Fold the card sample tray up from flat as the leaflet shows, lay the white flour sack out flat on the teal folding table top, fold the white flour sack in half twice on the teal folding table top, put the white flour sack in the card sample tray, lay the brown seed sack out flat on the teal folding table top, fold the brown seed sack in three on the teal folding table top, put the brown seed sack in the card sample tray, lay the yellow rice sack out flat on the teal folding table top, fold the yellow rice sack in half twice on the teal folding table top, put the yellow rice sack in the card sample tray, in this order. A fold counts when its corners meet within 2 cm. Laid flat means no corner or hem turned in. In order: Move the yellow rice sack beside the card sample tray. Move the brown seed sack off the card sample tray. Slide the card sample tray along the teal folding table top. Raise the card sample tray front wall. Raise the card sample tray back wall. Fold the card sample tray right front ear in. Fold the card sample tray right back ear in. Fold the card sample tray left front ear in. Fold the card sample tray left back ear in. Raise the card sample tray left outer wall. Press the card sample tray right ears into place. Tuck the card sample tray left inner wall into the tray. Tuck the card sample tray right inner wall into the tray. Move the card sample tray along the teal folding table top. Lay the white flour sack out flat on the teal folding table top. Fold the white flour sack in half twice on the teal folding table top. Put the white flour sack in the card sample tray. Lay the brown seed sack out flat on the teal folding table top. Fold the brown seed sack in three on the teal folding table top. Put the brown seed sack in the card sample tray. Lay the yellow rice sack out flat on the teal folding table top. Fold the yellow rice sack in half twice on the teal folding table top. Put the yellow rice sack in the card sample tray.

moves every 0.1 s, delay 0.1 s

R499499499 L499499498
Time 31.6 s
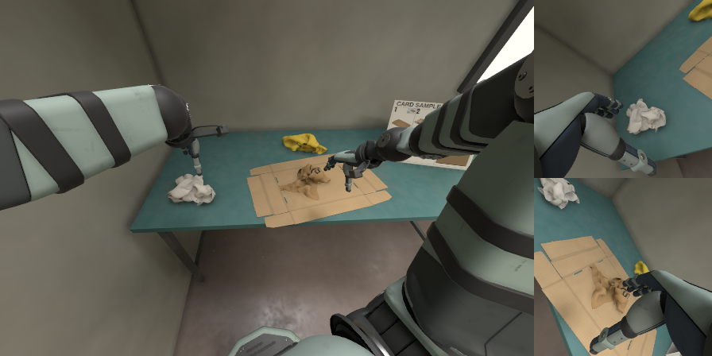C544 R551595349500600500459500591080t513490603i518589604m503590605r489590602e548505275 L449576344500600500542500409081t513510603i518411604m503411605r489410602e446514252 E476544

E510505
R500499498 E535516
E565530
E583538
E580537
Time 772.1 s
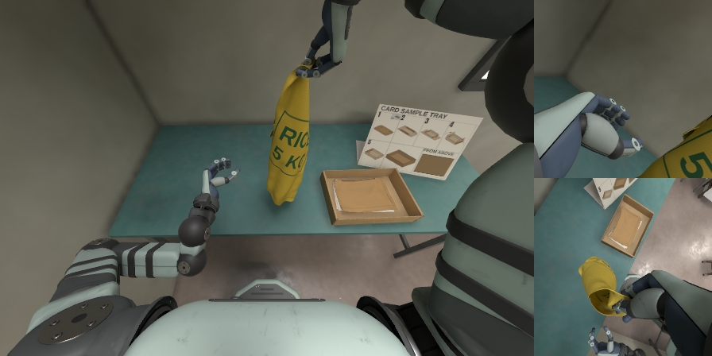C555 R516541348435571528567571477000t513541604i520544606m503539605r489538602e540508271 L471603331574503568568500426032t512483605i517439605m503439606r489438602e398616270 E500555

hold
hold
hold
hold
hold
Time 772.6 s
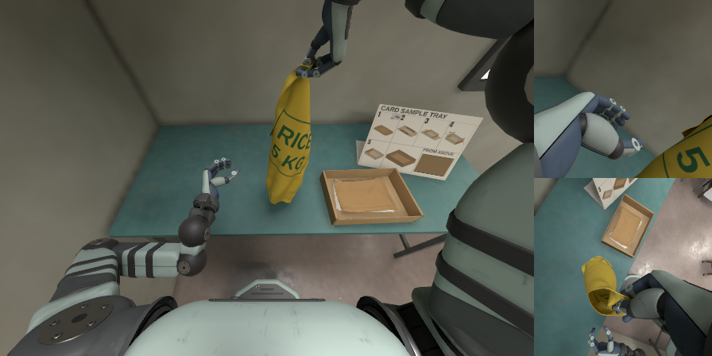C555 R516541348435571528567571477000t513541604i520544606m503539605r489538602e540508271 L471603331574503568568500426032t512483605i517439605m503439606r489438602e398616270 E500555

hold
hold
hold
hold
hold
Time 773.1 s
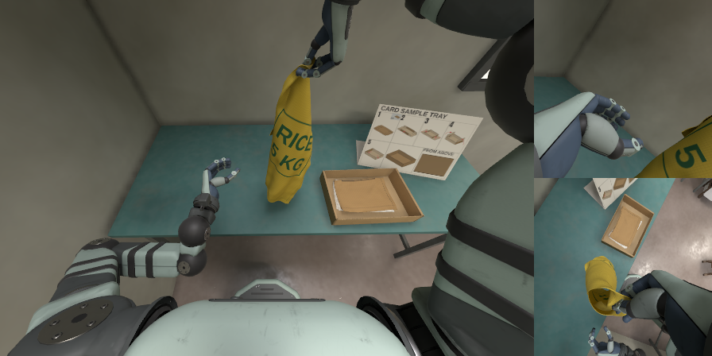C555 R516541348435571528567571477000t513541604i520544606m503539605r489538602e540508271 L471603331574503568568500426032t512483605i517439605m503439606r489438602e398616270 E500555

hold
hold
hold
hold
hold
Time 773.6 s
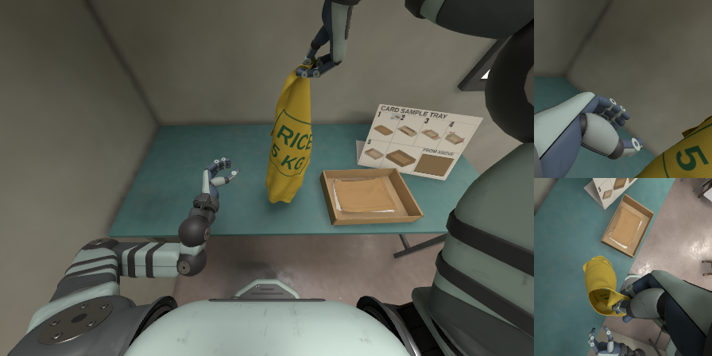C555 R516541348435571528567571477000t513541604i520544606m503539605r489538602e540508271 L471603331574503568568500426032t512483605i517439605m503439606r489438602e398616270 E500555

hold
hold
hold
hold
hold
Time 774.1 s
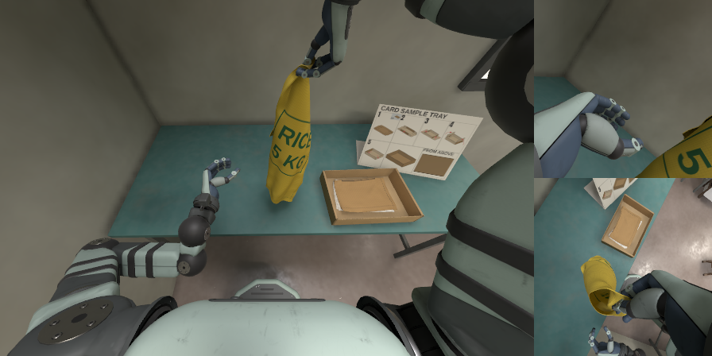C555 R516541348435571528567571477000t513541604i520544606m503539605r489538602e540508271 L471603331574503568568500426032t512483605i517439605m503439606r489438602e398616270 E500555

hold
hold
hold
hold
hold
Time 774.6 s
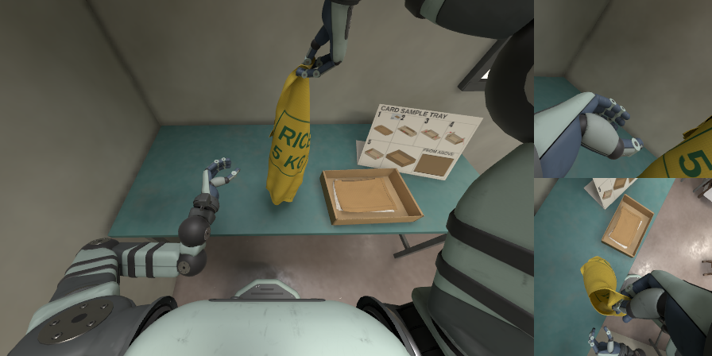C555 R516541348435571528567571477000t513541604i520544606m503539605r489538602e540508271 L471603331574503568568500426032t512483605i517439605m503439606r489438602e398616270 E500555

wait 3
L508495508499507503500t500497500i500502500m500502500r500502500
L515491518497514506500i500501500m500501500r500504500
L514493521496515507500t501488498i500506499m500504499
L511495521495514507500t500498500i500502500m500502500e475435505
L511495521495515507500t500494498i500504499m500503499e484440505
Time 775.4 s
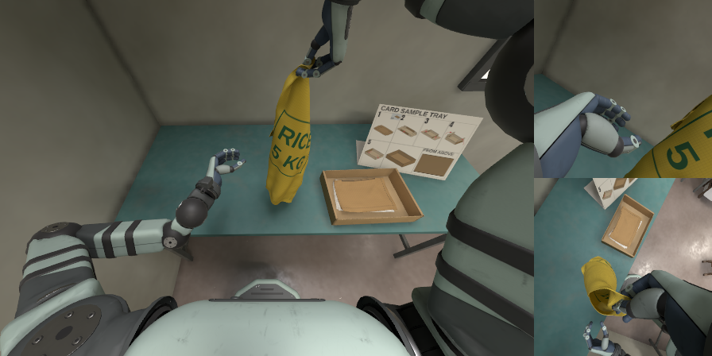C555 R516541348435571528567571477000t513541604i520544606m503539605r489538602e540508271 L477601339584512553553501415022t513476604i517442605m503441605r489441602e388599273 E500555

L512495522495516507500t500503500i500500501m500501500e494448508
L516494525493519508500e502459512
L518493526493518509500t500504501i500499500
L519494520495511506500
L521494513498505503500
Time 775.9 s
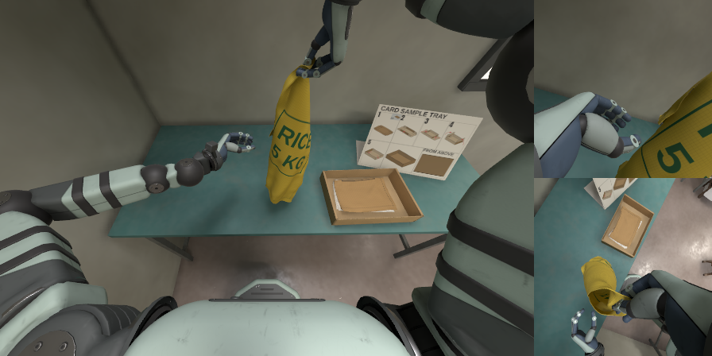C555 R516541348435571528567571477000t513541604i520544606m503539605r489538602e540508271 L484598352593527524526496404023t513478604i517443605m503443605r489442602e386574279 E500555

L523495508
L521496504
L512497501
hold
hold
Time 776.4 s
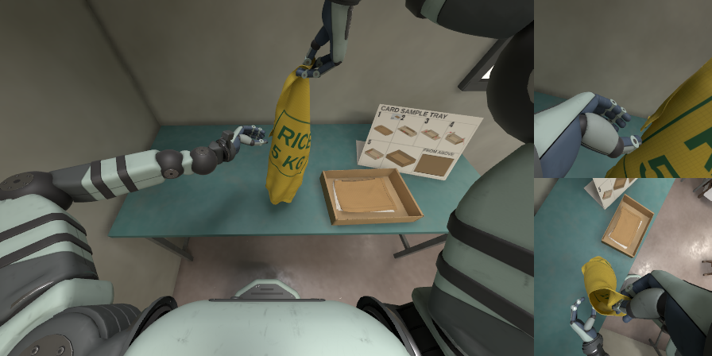C555 R515541348435571528567571477000t513541604i520544606m503539605r489538602e540508271 L493597355593529521524495403024t513479604i517443605m503443605r489442602e393571287 E500555

hold
hold
hold
L501500498
hold
hold
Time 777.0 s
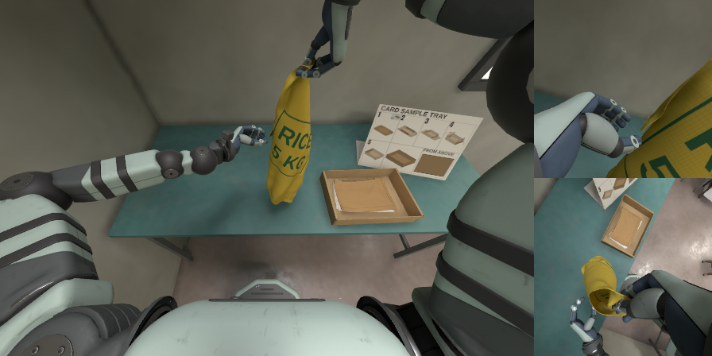C555 R516541348435571528567571477000t513541604i520544606m503539605r489538602e540508271 L493597355593529521524495403024t513479604i517443605m503443605r489442602e393571287 E500555

hold
hold
hold
L502500496500491500500t500497500i500501500m500502500r500503500
L503501494500481500500t500496499m500501500
L505502493499478500500t501486497i500506499m500504499
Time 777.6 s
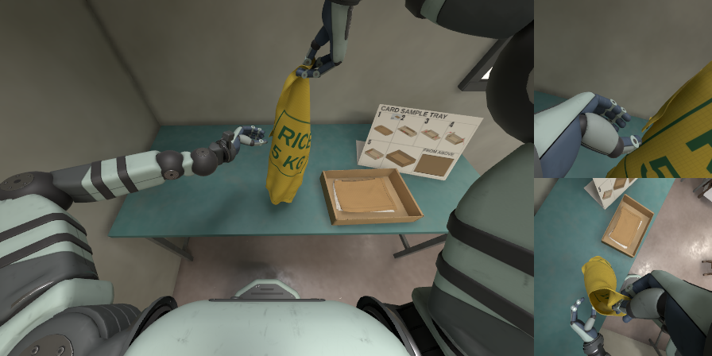C555 R516541348435571528567571477000t513541604i520544606m503539605r489538602e540508271 L493597355592529527529495404023t513479604i517443605m503443605r489442602e394571287 E500555

L506502493499478500500t500499500i500501500m500501500e523503520
L506500495500481500500t500496499i500502499m500502499e525510520
L507499496501484500500t499506502i500499501m500499501e528527518
L506497500501489500500e525532513
L506496503500495500500t500504501e518520508
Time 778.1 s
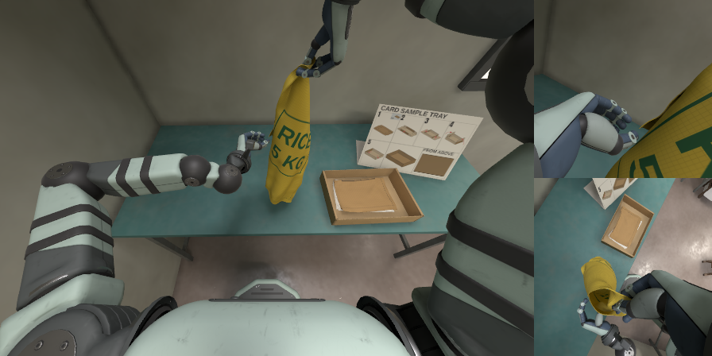C555 R516541348435571528567571477000t513541604i520544606m503539605r489538602e540508271 L494598354576529558561495421014t513472603i517446604m503446605r489444602e405577296 E500555

L508495505e513505506
L509494505e511500505
L509494504e509500504
L510495503e510499505
L510495503e510499505
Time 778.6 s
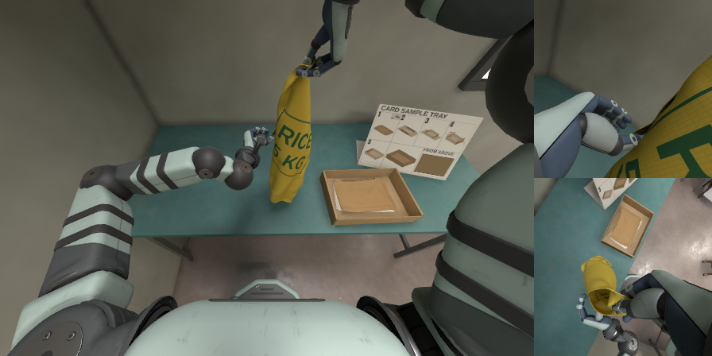C555 R516541348435571528567571477000t513541604i520544606m503539605r489538602e540508271 L498596357574529561565495424019t513476604i517445605m503445606r489444602e413582300 E500555

L510495503
L507497502
hold
hold
hold
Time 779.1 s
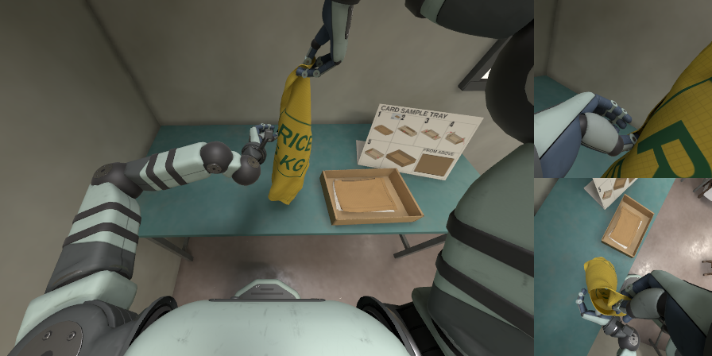C555 R516541348435571528567571477000t513541604i520544606m503539605r489538602e540508271 L502594359574529561565495424019t513476604i517445605m503445606r489444602e416582301 E500555

hold
hold
L500498498
hold
hold
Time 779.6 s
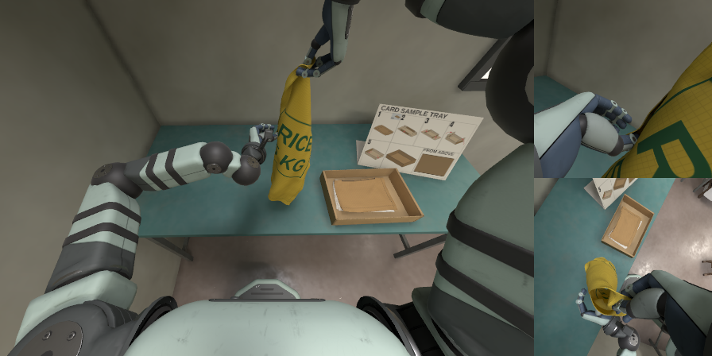C555 R516541348435571528567571477000t513541604i520544606m503539605r489538602e540508271 L502594359574529561565495424019t513476604i517445605m503445606r489444602e416582302 E500555

hold
hold
hold
hold
hold
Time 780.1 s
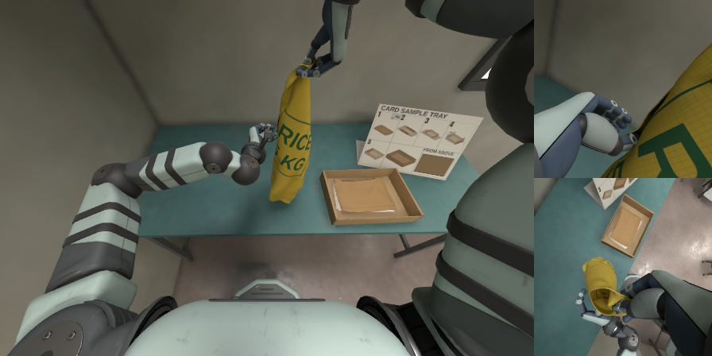C555 R516541348435571528567571477000t513541604i520544606m503539605r489538602e540508271 L502594359574529561565495424019t513476604i517445605m503445606r489444602e416582301 E500555

hold
hold
hold
hold
hold
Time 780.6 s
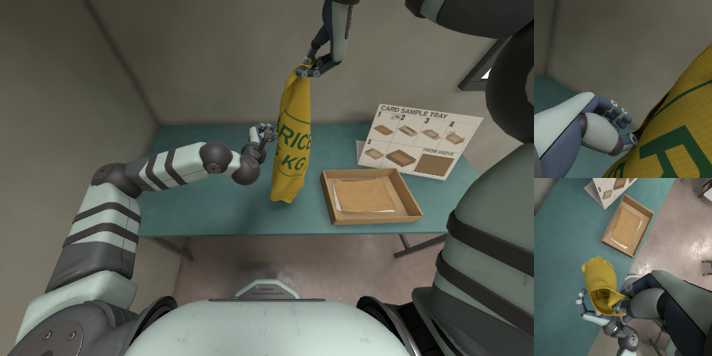C555 R516541348435571528567571477000t513541604i520544606m503539605r489538602e540508271 L502594359574529561565495424019t513476604i517445605m503445606r489444602e416583301 E500555

hold
L502499500
L504499501
L504499502
L504500502
hold
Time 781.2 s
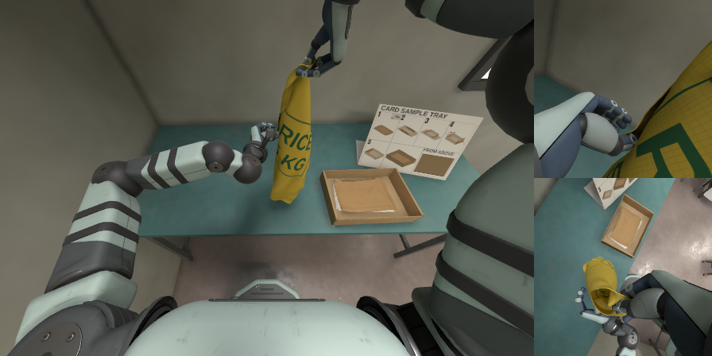C555 R516541348435571528567571477000t513541604i520544606m503539605r489538602e540508271 L503594360574529561565495424019t513476604i517445605m503445606r489444602e417581302 E500555

hold
hold
hold
hold
hold
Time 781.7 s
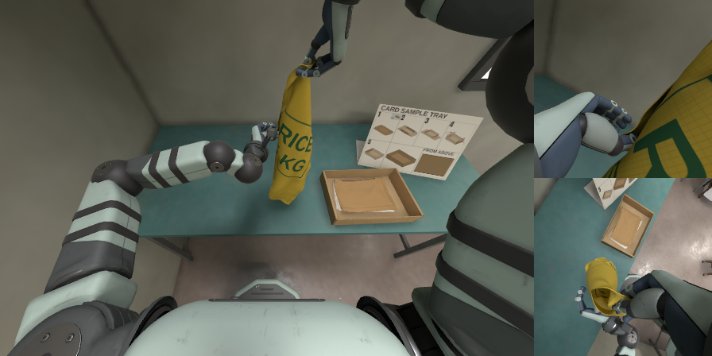C555 R516541348435571528567571477000t513542604i520544606m503539605r489538602e540508271 L503594360574529561565495424019t513476604i517445605m503445606r489444602e417581302 E500555

hold
hold
hold
hold
hold
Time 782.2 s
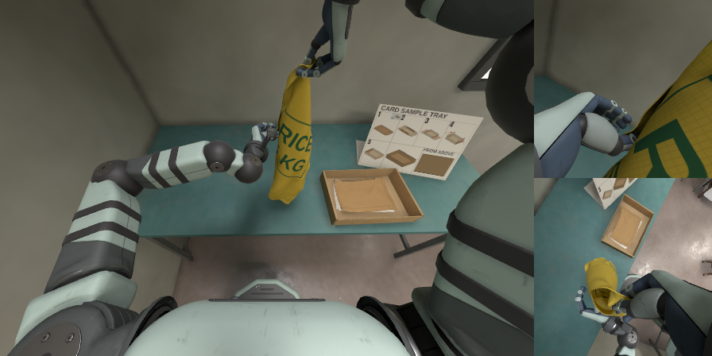C555 R516541348435571528567571477000t513542604i520544606m503539605r489538602e540508271 L503594360574529561565495424019t513476604i517445605m503445606r489444602e417581302 E500555

hold
hold
hold
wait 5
Lt500497500i500503500m500503500r500503500
Lt500495500i500506500m500506500r500505500
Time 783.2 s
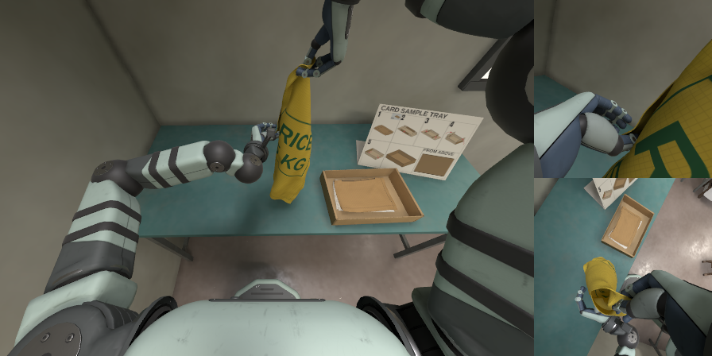C555 R516541348435571528567571477000t513542604i520544606m503539605r489538602e540508271 L503594360574529561565495424019t513476604i517445605m503445606r489445602e417581302 E500555

Lt500495500r500505500
Lt500495500i500506500m500506500r500505500
Lt500495500i500506500m500506500r500505500
Lt500496500i500506500m500506500r500505500
Lt500495500i500507499m500506499r500506500
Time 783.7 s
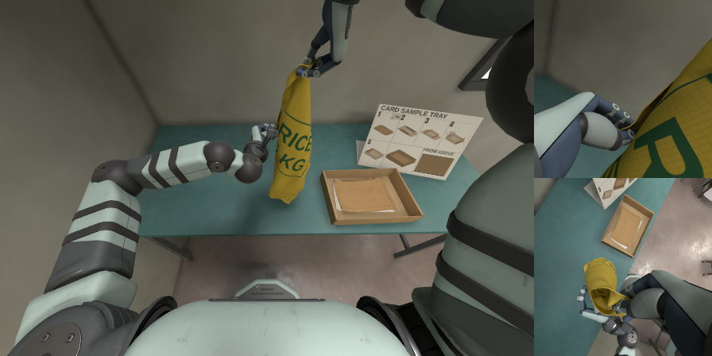C555 R516541348435571528567571477000t513542604i520544606m503539605r489538602e540508271 L503594360574529561565495424003t513469605i517454606m503454606r489452602e417581302 E500555

Lt500495500i500507498m500506499r500506500
Lt500494500m500506500r500506500
Lt500493499i500504499m500502499r500505500
Lt503476490i498514494m501507496
Lt506461477i497524487m501512492
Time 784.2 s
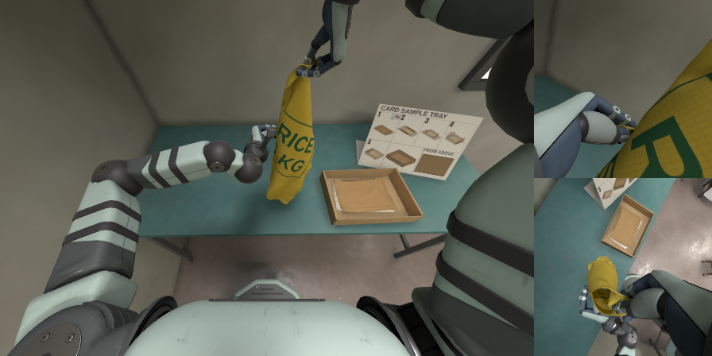C555 R516541348435571528567571477000t513542604i520544606m503539605r489538602e540508271 L503594360574529561565495424000t512468606i518457606m503458606r489461603e417581302 E500555

Lt508455468i495528483m502515491
Lm501516490
hold
Lt509459470
Lm502516491
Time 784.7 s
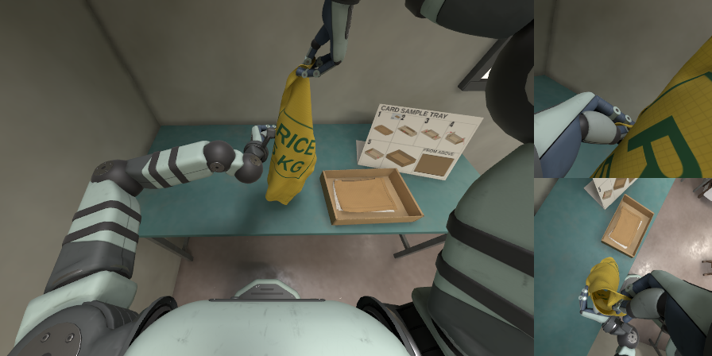C555 R516541348435571528567571477000t513542604i520544606m503539605r489538602e540508271 L503594360574529561565495424000t511463604i518459605m503458606r489462603e417581302 E500555

hold
hold
R502501498500490498500 L493496498499504501500
R503501498499481497500 L485493497499507502500
R502501497499477496500 L481490496499509503500
